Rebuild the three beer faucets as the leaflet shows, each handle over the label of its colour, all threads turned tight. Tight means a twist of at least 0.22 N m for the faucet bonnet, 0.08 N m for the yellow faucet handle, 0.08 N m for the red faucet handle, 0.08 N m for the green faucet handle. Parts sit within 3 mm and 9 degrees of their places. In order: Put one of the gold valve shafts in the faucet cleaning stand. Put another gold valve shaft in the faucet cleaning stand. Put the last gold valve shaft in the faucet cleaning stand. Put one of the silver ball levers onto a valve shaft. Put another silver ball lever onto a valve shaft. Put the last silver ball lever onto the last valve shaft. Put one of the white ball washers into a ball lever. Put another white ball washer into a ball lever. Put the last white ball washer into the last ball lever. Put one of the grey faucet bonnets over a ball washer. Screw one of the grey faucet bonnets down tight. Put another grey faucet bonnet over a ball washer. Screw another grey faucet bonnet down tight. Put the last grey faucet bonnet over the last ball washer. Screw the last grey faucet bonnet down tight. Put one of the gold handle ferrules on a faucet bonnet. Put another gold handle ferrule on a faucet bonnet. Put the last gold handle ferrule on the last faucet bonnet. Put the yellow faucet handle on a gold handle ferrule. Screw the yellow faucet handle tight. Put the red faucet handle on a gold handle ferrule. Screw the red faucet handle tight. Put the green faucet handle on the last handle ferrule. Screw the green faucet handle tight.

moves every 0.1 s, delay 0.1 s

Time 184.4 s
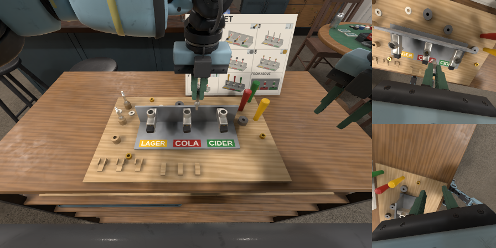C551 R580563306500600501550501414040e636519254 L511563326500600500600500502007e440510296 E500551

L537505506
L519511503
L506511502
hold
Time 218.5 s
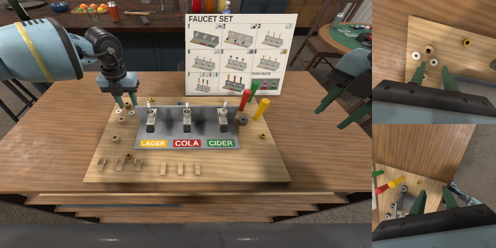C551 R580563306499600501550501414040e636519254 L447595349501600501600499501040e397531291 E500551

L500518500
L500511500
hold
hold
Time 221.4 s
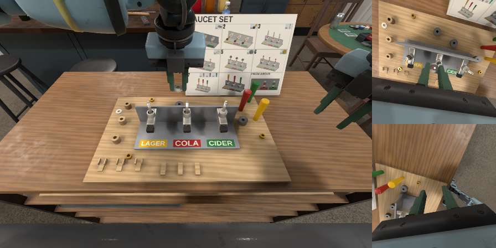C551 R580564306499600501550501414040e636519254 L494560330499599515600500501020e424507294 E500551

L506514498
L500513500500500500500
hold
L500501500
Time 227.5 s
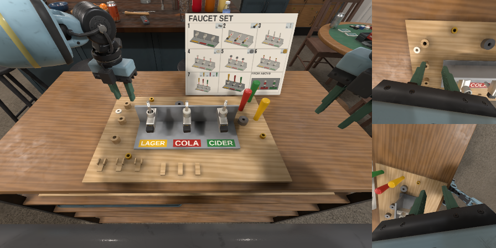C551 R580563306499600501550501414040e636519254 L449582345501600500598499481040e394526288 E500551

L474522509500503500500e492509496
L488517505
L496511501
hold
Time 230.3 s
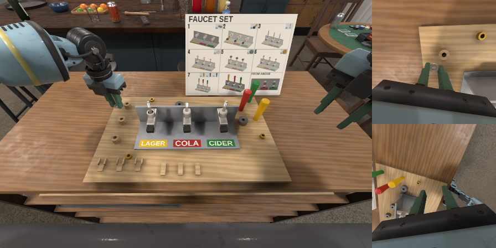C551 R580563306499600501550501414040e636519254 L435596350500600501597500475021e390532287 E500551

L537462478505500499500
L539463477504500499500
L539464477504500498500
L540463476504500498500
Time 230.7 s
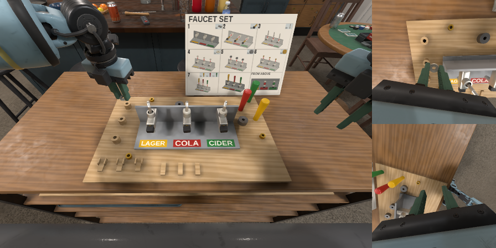C551 R580563306499600501550501414040e636519254 L451576341501600509597501476021e391522286 E500551

L537465477504500499500e515477501
L534468480504500499500e516478501
L528478484503500499500e513484501
L519494488502501499500
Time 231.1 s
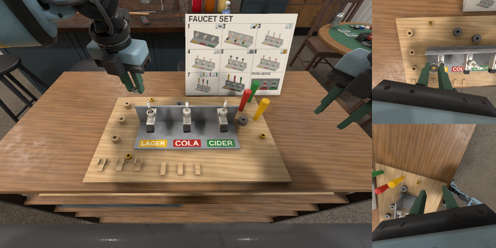C551 R580563306499600501550501414040e636519254 L467561331503599515597501476021e397512286 E500551

L511507494
L504513498
L501511500
hold
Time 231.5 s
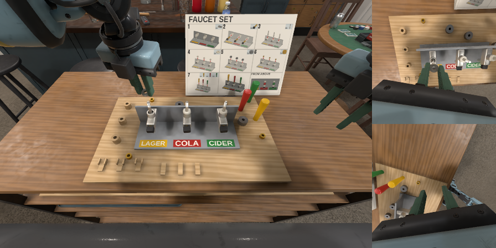C551 R580564306499600501550501414040e636519254 L473562327504598517597500475021e400512287 E500551

L499501500
hold
hold
hold
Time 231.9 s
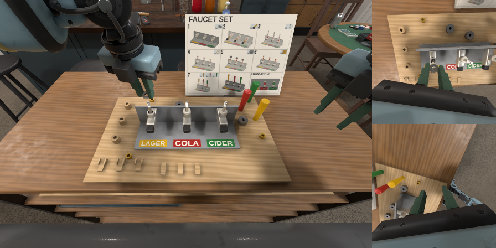C551 R580564306499600501550501414040e636519254 L473563327504598517597500475021e400513287 E500551

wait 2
L500501500
L500504500
L500506500
L500506500
L500505500
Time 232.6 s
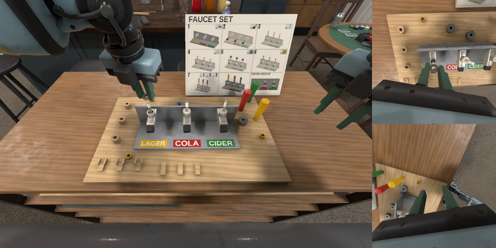C551 R580564306499600501550501414040e636519254 L473565328504598517597500475021e400513288 E500551

L500505500
L500506500
L500506500
L500506500
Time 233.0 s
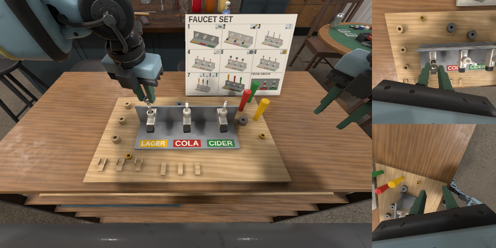C551 R580564306499600501550501414040e636519254 L473568327504598517597500475021e399515288 E500551

L500505500
L500505500
L500505500
L499506500
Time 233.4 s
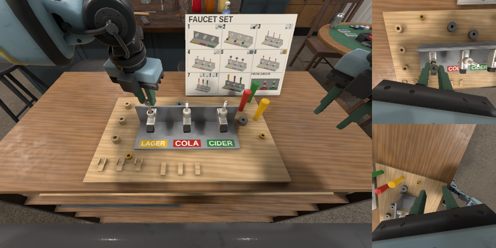C551 R580564306499600501550501414040e636519254 L473570328504598517597500475021e399516288 E500551

L499506500
L500506500
L500506499
L500505499
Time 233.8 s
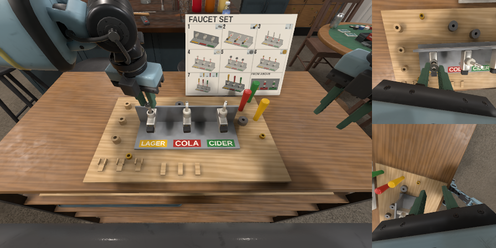C551 R580564306499600501550501414040e636519254 L473573328504598517597500475021e399517289 E500551

L500505500
L500505500498500501500
L500505500495500501500
L501505501493500502500e508500504
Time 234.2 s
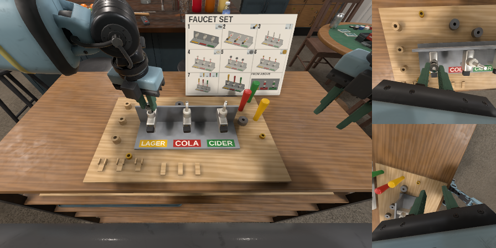C551 R580564306499600501550501414040e636519254 L473575327503599515597501475021e399518289 E500551

L501505501492500502500e511499505
L500505501492500502500e509502505
L500505500493500502500
L500506500
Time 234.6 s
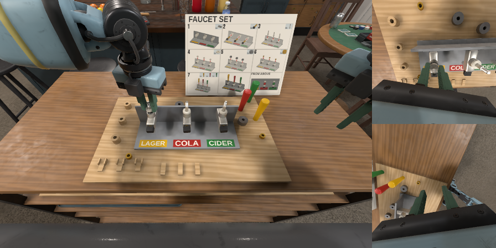C551 R580563306499600501550501414040e636519254 L473577328501600504597500475021e403519291 E500551

L500506500
L500505500
L500503500
hold
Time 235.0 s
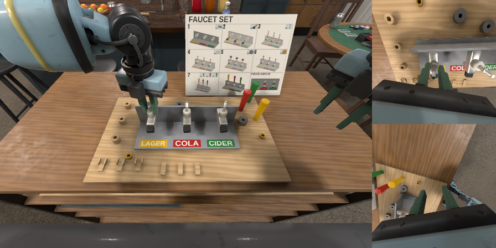C551 R580564306499600501550501414040e636520254 L473579328500600501597500475021e404520292 E500551

hold
L500500500499500500516
hold
hold
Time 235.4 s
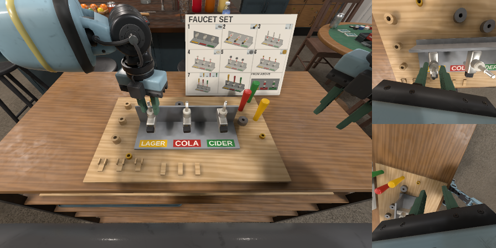C551 R580564306499600501550501414040e636519254 L473579328500600500597500475035e404520292 E500551

hold
L500495500
L500485500
L501476501501498500500
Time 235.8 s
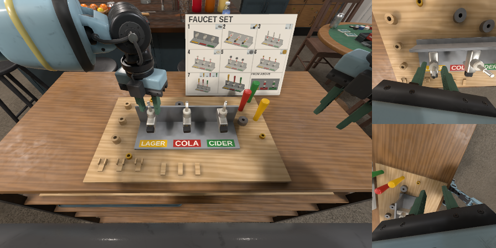C551 R580564306499600501550501414040e636519254 L473578328500600500597500475037e404520292 E500551

L501470502500495500500
L504474507500487500515
L509486513500475500500
L512498518500465500500e520493505
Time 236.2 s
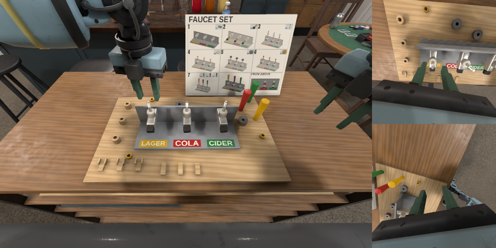C551 R580564306499600501550501414040e636519254 L474567330500600501600500490044e406515292 E500551

L513506520500460500500e521497506
L514511521500459500500e522501507
L513515520500460500500e522503507
L513517520501460500500
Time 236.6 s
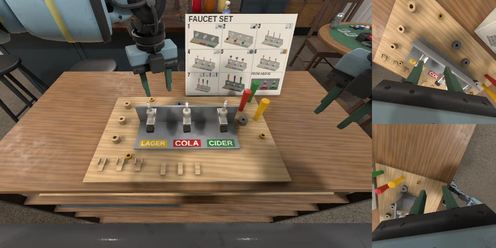C551 R580563306499600501550501414040e636519254 L479569337500600500591500541052e415514294 E500551

L513519520501460500500
L514518521501460499500
L513519520500460499500
L513521520500461500500
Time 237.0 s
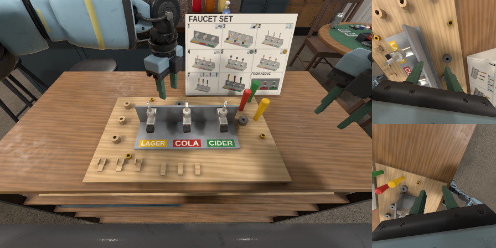C551 R580563306499600501550501414040e636519254 L486577347501600500544500590052e425517297 E500551

L513523519501462500500
L512524518501464500500
L510524516501468500500e525512503
L508522511501477500500e519511502
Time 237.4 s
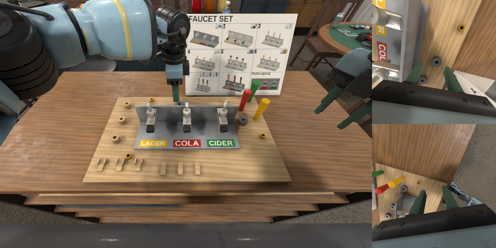C551 R580563306499600501550501414040e636519254 L491588356501600500488500599052e437524300 E500551

L504516506501489500500
L501511502500496500500
L500505500
L500502500
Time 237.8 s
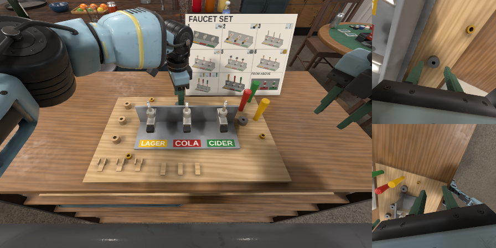C551 R580563306499600501550501414040e636519254 L493594358500600500472500596052e442528301 E500551

hold
hold
hold
L500509500
L500519499
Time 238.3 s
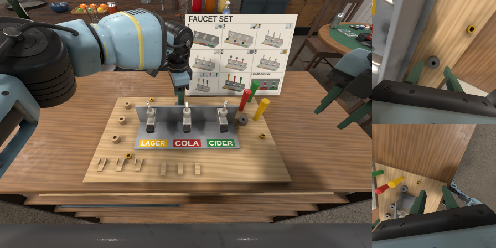C551 R580563306499600501550501414040e636519254 L493594358500600500472500596052e442529301 E500551

L500522499
L500518500
L500510500
hold
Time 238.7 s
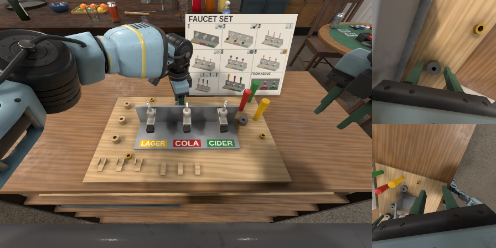C551 R580563306499600501550501414040e636519254 L493602358500600500472500596052e442533301 E500551

L500500500
hold
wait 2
L500500500500500499460
L500500500500500499460
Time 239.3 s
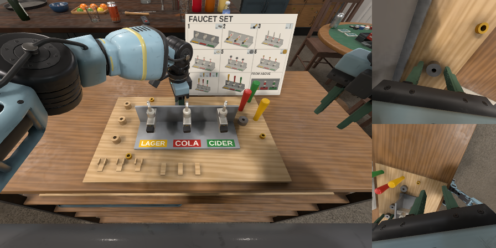C551 R580563306499600501550501414040e636519254 L493604358500600500472500596052e442533301 E500551

L500500500500500500460
L500500500500500500465
hold
hold
hold
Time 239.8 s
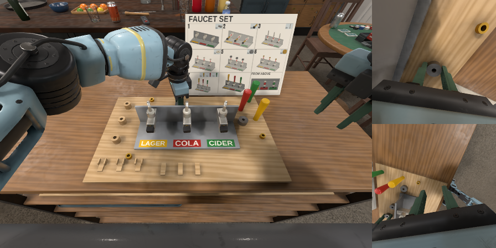C551 R580563306499600501550501414040e636519254 L493603358501600500472500596034e442533301 E500551

hold
L500495500
L500485499500498500500
L497477496500488500500
L494474491500475500500
L491475487500465500500
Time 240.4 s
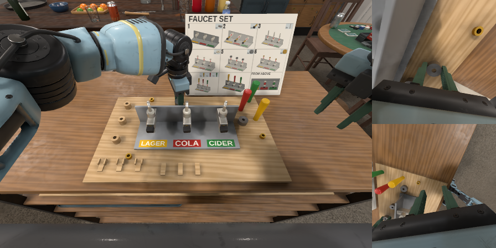C551 R580563306499600501550501414040e636519254 L492598357501600500465500594034e440530301 E500551

L490476486500459500500
Re500500500 L490477485499457500500e486473493
L490478485499457500500
L490477485499456500500
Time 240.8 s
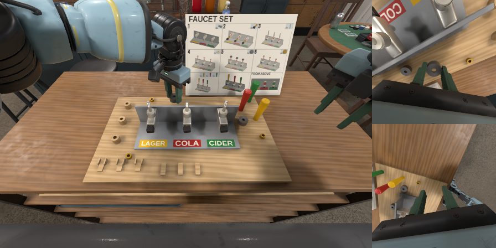C551 R580563306499600501550501414040e636519254 L489588352501600501424500565034e433519299 E500551

L490478484499456500500
L490477484500456500500
L489478485500456500500
L490478485499457500500e491475486
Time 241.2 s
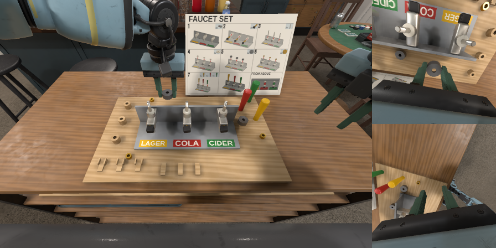C551 R580563306499600501550501414040e636519254 L484577344501600501400501495034e426508294 E500551

L490478485499457500500e489480487
L490479484500456500500e485486489
L490482484499455500500e482492491
L490484485499455500500e482496493
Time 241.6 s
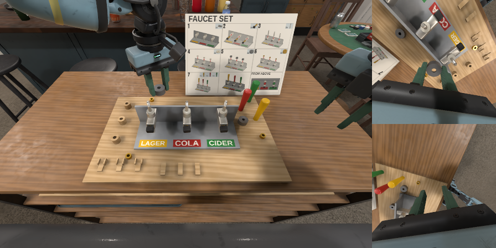C551 R580563306499600501550501414040e636519254 L479568337501600501424501435034e421499288 E500551

L489488485500454500500e482496492
L490490485500456500500e484496492
L491492486499461500500
L494501490499471500500
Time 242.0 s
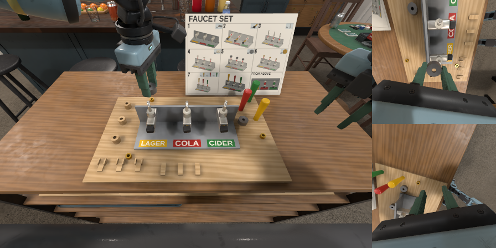C551 R580563306499600501550501414040e636519254 L475562330501600501483501402034e413496285 E500551

L497514494500482500500
L498522497500491500500
L499520499
L500513500
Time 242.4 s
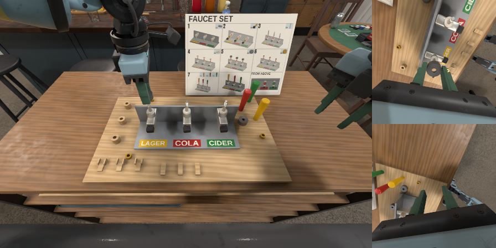C551 R580563306499600501550501414040e636519254 L473567327500600501514501401034e411496283 E500551

L500505500
hold
hold
hold
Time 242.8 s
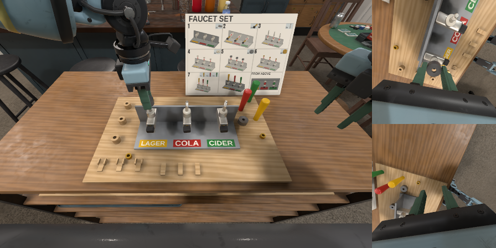C551 R580563306499600501550501414040e636519254 L473570327501600501514501401034e411497284 E500551

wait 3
L501501500
L501503500
L501505500
L501506500
L500506500
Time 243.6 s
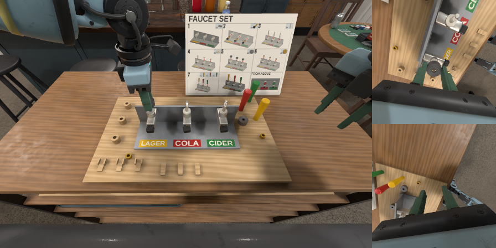C551 R580563306499600501550501414040e636519254 L473572327501600501514501401034e411498285 E500551

L500506500
L500505500
L500505500
L500506500
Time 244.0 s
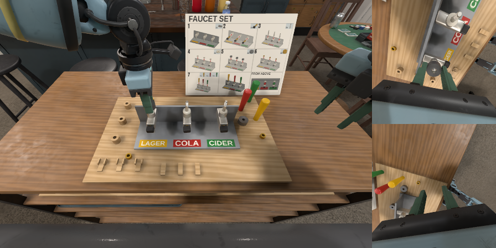C551 R580563306499600501550501414040e636519254 L473574327501600501514501401034e411499285 E500551

L500506500
L500505500
L500505500
L500506500
